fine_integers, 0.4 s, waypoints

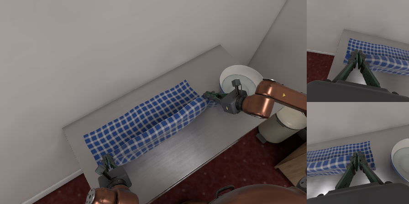R 565 -292 211, 75 10 -65, 12 -99 -1, 3. L 554 238 211, 75 -6 -65, -8 -100 0, 2. Camera 269 210 1088, 40 -27 -88, -54 -84 1
56502,-29197,21084,-28010,-1665,-12812,269,55426,23846,21088,28245,-1083,12931,241

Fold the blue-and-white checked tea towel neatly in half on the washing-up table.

56325,-29171,20813,-28111,-1697,-12684,544,55253,23857,20889,28291,-1096,12846,539
